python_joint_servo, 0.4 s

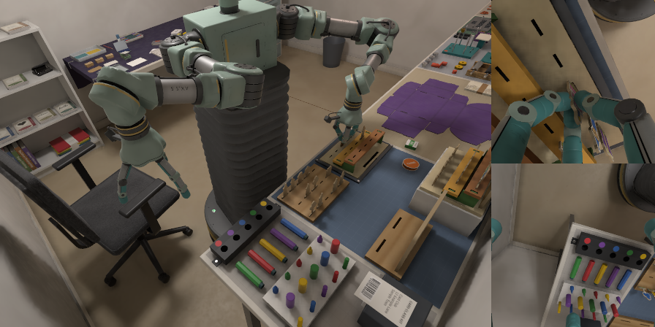R joints 94 -8 72 99 31 138 -55, 428 -455 308, 0 0 -100, 0 100 0, 142, tips 0 -82 147, 71 41 147, -71 41 147. L joints 75 56 -98 123 -134 92 -124, 374 258 52, -4 -2 -100, -97 -24 4, 0, tips 0 9 146, 6 -4 146, -6 -4 146. Torso joints 400. Base. Camera 947 -486 781, -65 34 -68, 53 84 -9
right.servo_j([1.633, -0.147, 1.250, 1.730, 0.534, 2.415, -0.961])
right.gripper.move(0.142)
right.move_thumb(0.000, -0.082, 0.147)
right.move_index(0.071, 0.041, 0.147)
right.move_middle(-0.071, 0.041, 0.147)
left.servo_j([1.304, 0.985, -1.718, 2.152, -2.339, 1.600, -2.168])
left.gripper.move(0.000)
left.move_thumb(0.000, 0.009, 0.146)
left.move_index(0.006, -0.004, 0.146)
left.move_middle(-0.006, -0.004, 0.146)
torso.move(0.400)
base.move(0.000, 0.000, 0.000)

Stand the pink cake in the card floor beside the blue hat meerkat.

left.servo_j([1.281, 0.979, -1.724, 2.135, -2.352, 1.579, -2.164])
left.gripper.move(0.006)
left.move_thumb(0.000, -0.005, 0.138)
left.move_index(-0.012, 0.007, 0.133)
left.move_middle(0.010, 0.006, 0.134)
